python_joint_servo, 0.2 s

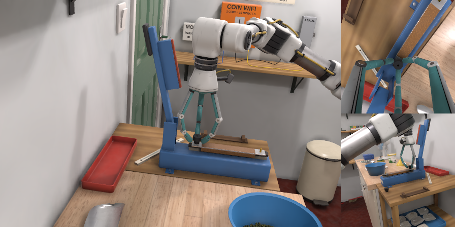R joints 131 -1 -90 79 115 -94 -19, 591 175 96, 0 0 -100, -19 98 0, 28, tips 0 -20 199, 18 10 200, -18 11 200. Torso joints 167. Camera 439 1080 545, 23 -89 -39, -96 -28 8
arm.servo_j([2.278, -0.026, -1.570, 1.385, 2.015, -1.643, -0.338])
arm.gripper.move(0.028)
arm.move_thumb(0.000, -0.020, 0.199)
arm.move_index(0.018, 0.010, 0.200)
arm.move_middle(-0.018, 0.011, 0.200)
torso.move(0.167)

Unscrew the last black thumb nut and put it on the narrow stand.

arm.servo_j([2.344, -0.035, -1.657, 1.375, 2.098, -1.577, 0.261])
arm.move_index(0.017, 0.010, 0.199)
